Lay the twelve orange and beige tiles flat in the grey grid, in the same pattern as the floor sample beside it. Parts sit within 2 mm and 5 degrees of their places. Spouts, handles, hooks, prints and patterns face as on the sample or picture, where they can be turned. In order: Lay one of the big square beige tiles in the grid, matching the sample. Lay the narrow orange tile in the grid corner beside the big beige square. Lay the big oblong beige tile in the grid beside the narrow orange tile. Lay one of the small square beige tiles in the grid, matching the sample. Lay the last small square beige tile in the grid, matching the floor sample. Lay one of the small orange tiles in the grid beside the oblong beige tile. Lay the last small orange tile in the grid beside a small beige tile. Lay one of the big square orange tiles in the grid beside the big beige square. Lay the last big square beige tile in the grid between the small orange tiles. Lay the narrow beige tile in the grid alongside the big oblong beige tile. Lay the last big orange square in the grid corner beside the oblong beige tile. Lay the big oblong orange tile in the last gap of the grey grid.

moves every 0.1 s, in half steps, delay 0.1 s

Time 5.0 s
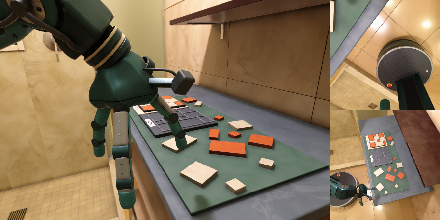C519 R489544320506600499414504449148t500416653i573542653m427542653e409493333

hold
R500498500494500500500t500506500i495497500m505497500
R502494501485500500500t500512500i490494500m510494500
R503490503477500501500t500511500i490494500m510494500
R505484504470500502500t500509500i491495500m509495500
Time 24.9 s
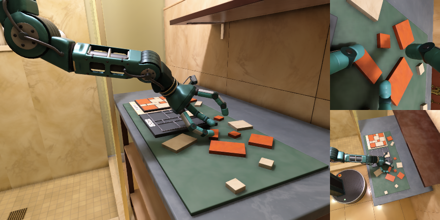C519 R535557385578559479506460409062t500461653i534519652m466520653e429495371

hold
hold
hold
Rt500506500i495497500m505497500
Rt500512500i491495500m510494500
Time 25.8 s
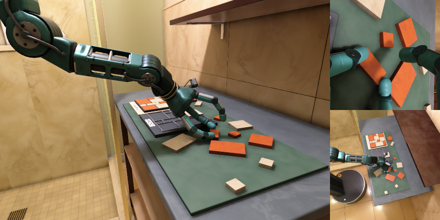C519 R535559385578559478505460409046t500467652i523513650m470517653e430494371

Ri487493494
Ri496498498
R500500500i500500501
R500496500
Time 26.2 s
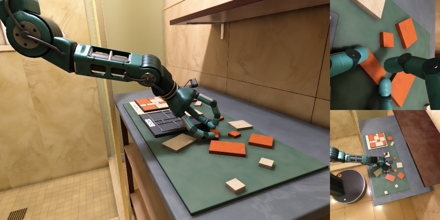C519 R535559385578559478505460409034t500467652i507504643m470517653e430494372

R500488500500494500500
R501478501500486500500
R500468506500478500500
R498458516500472500500
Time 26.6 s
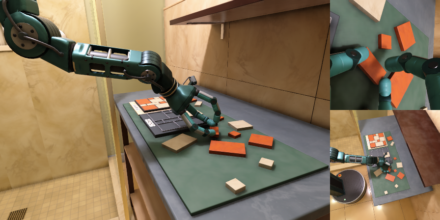C519 R535556385579559483511460409034t500467652i508504645m470517653e429495371

R496458531500468500500
R496468551500466500500
R496482565500466500500
R497494572500464500500
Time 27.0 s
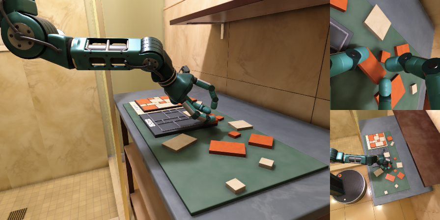C519 R534548393581559502531460414034t500467652i508504645m470517653e428495370

R497504569500464500500
R497512558501466499500
R496514542500470500500
R498514527500476500500
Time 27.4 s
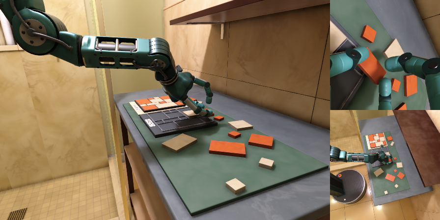C519 R533550407578559522551460424034t500467652i508504645m470517653e433493372

R500510514500484500500
hold
hold
R500500500
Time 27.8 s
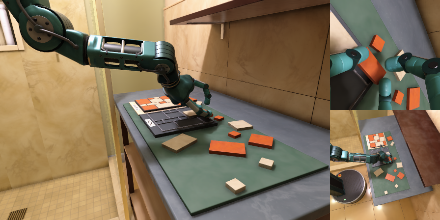C519 R533551410576559529558459430034t500467652i508504645m470517653e437492372

hold
R500504500500502503500
R499508501500502506500
R499512501497502506500
R500514500
R500516500
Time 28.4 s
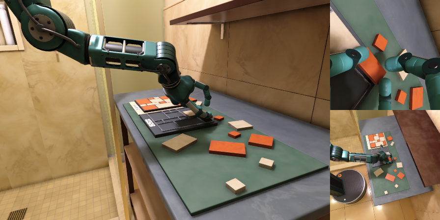C519 R533553410574561528559460429034t500467652i508504645m470517653e438491373

R500512500
R500508500
hold
hold
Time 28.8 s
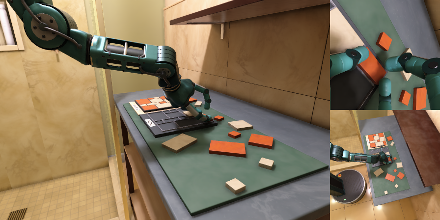C519 R533556410574561527559460429034t500467652i508504645m470517653e439491373

hold
Rt500518494i502501501m523487491
Rt500508498i511507505m512493496
Rt500498499i522513507m500500499
Rt500494500i524514507m496502500
Rt500493500m495503500
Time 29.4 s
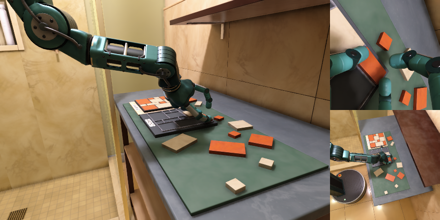C519 R533556410574561527559460429041t500467652i517510649m470517653e439491373

Rt500493501
Rt500493501m498501500
Rt500493501
Rt500493501
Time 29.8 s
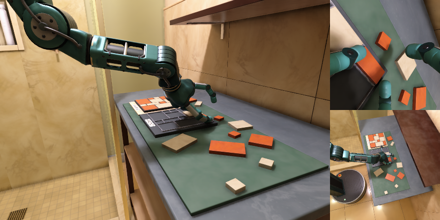C519 R533555410574561527558460429060t500463652i534520653m466520653e439491373

Rt500492501
R497500503
R497496503
R496488498500498500500t500493502
R493480493500492500500
R485476476500486500500t500499501
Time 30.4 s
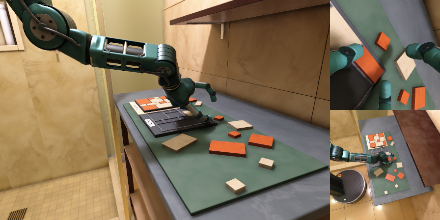C519 R533554410574561528559460430064t500458653i534520653m466520653e438491373

R471478453501482499500t500504499
R458486430501478499500t500505499
R450494415501476499500t500504499
R446502408500476500500
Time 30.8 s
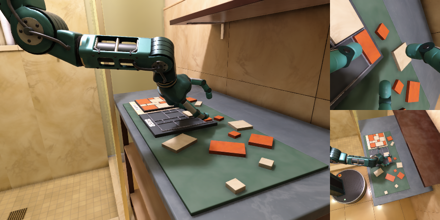C519 R527550401570561537567460437063t500459653i534520653m466520653e434493368

R441510407500478500500
R447514412500478500500
R452518424500478500500
R466520441500480500500
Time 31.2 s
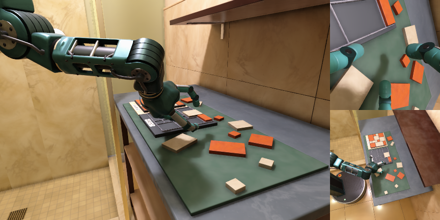C519 R515551383563560548577461449062t500460653i534520653m466520653e430494361

R477522461500484500500
R489516480499490501500
R496508493
hold
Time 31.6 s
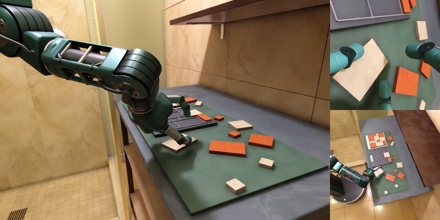C519 R509555374557560556582461458062t500460653i534520653m466520653e432493357

R500500500
hold
R501508499
R501522499500500497500
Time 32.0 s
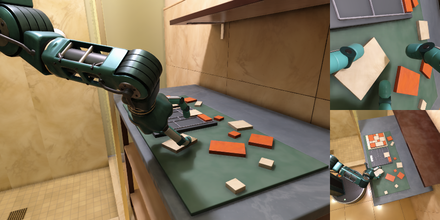C519 R509555374557561556582461459062t500460653i534520653m466520653e432493357

R501524499
hold
hold
hold
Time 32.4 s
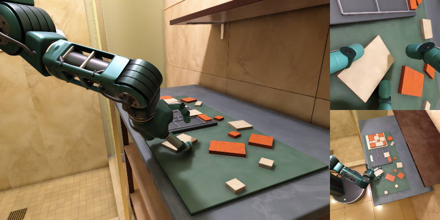C519 R510559374558560556582460459062t500460652i534520653m466520653e434492356

Rt500506500i495497500m505497500
Rt500511500i490494500m510494500
Rt500506500i496497500m504497500
Rt500508498i490494497m510494497
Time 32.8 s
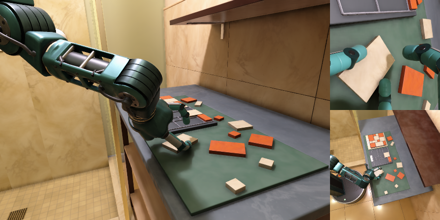C519 R510559374558560556582460459051t500467653i528516653m470517653e434492356

R500502503t500513495i484491492m519489492
Rt500518493i479488490m524486489
hold
Ri493496497
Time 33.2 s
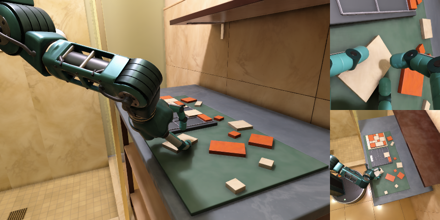C519 R510559374558560556582460459037t500467652i511506645m470517653e433492356

R500500500i499499500
R500496500
R500486503500502500500
R500472506500508500500
R504464516500514500500
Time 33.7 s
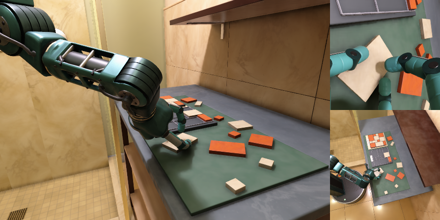C519 R510558374558560555582460458034t500467652i508504644m470517653e433493356

R508456531500518500500
R514458550501520499500
R520470570501522499500
R523486583501522499500
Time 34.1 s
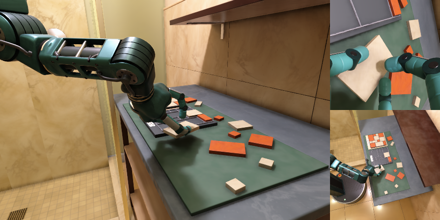C519 R511550380564560548576460449034t500467652i508504644m470517653e426495361

R525496587500522500500
R524504580500522500500
R520510570501522499500
R514514556501518499500
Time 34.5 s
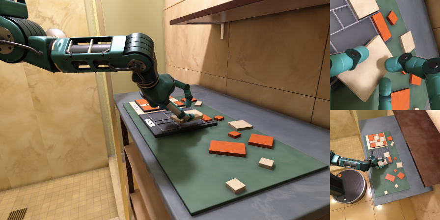C519 R517548397571561537567460437034t500467652i508504644m470517653e422497367

R510516537501514499500
R505512520500508500500
R501506507500504500500
hold
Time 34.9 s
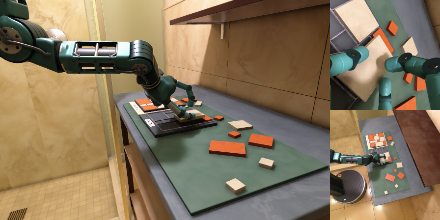C519 R519551405574560529559460430034t500467652i508504644m470517653e422497369

hold
hold
R500504500500500503500
R503510500497500506500
R503514500
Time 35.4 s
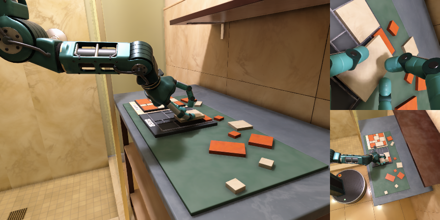C519 R519552405574560529559460430034t500467652i508504644m470517653e422497369

R500516500
R497514500
R500508500
R500504500
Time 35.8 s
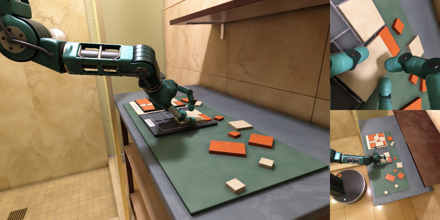C519 R519555405573562528560460430034t500467652i508504644m470517653e424496370

hold
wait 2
Rt500516494i503502501m522487490
Rt500507497i512507505m512493495
Rt500497500i522513508m500500499
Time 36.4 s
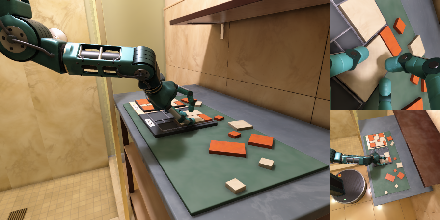C519 R519556405573562528560460430034t500467652i508505644m470517653e424496370

Rt500494500i523513507m496503500
Rt500494500m494503500
hold
Rt500499500m498501500
